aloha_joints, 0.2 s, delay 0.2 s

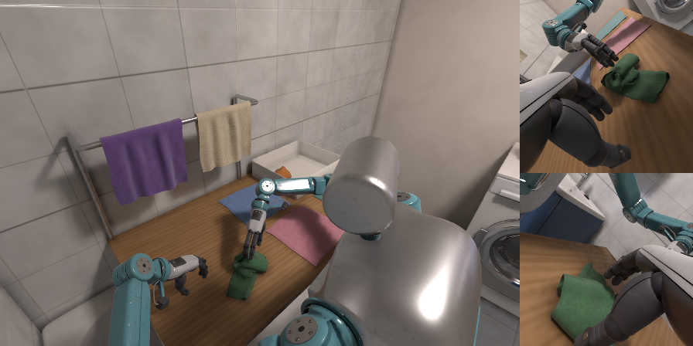R joints 84 30 -73 89 122 -66 -66, 475 -12 62, -12 31 -94, -35 87 34, 86, tips 15 -4 124, 21 97 126, 4 97 125. L joints 71 57 -48 99 111 -76 -53, 506 218 87, 1 -17 -99, -6 98 -17, 50, tips 15 -14 125, 21 -79 126, 4 -79 126. Torso joints 185. Base. Camera 30 456 762, 57 -64 -51, -75 -66 -1
[1.239, 0.991, -0.844, 1.722, 1.940, -1.320, -0.927, 0.52, 0.015, -0.014, 0.125, 0.021, -0.079, 0.126, 0.004, -0.079, 0.126, 1.458, 0.532, -1.278, 1.546, 2.131, -1.157, -1.149, 0.89, 0.015, -0.004, 0.124, 0.021, 0.097, 0.126, 0.004, 0.097, 0.125, 0.185, 0.000, 0.000, 0.000]

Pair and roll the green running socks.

[1.239, 0.992, -0.844, 1.723, 1.940, -1.320, -0.927, 0.52, 0.015, -0.014, 0.125, 0.021, -0.079, 0.126, 0.004, -0.079, 0.126, 1.390, 0.514, -1.278, 1.524, 2.116, -1.127, -1.203, 0.89, 0.015, -0.004, 0.124, 0.021, 0.097, 0.126, 0.004, 0.097, 0.125, 0.185, 0.000, 0.000, 0.000]
